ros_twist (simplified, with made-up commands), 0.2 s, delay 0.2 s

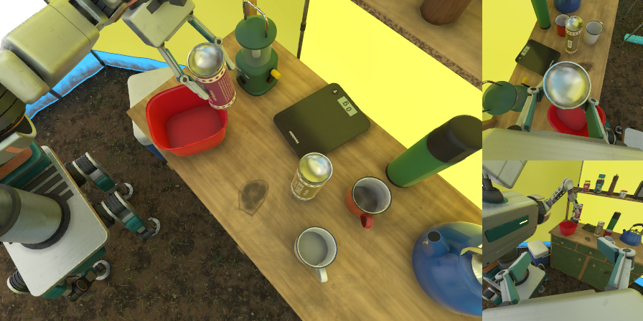R 467 -99 383, -38 88 -29, 84 45 29, 144. L 319 653 259, 53 18 -83, 12 -98 -14, 67. Camera 637 492 741, -29 17 -94, 66 75 -7

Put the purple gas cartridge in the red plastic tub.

right_twist: {linear: {x: 0.000, y: 0.000, z: 0.000}, angular: {x: 0.00, y: 0.00, z: 0.00}}
right_gripper: {position: 0.144}
left_twist: {linear: {x: -0.072, y: -0.086, z: -0.068}, angular: {x: -0.13, y: -0.07, z: -0.43}}
left_gripper: {position: 0.057}
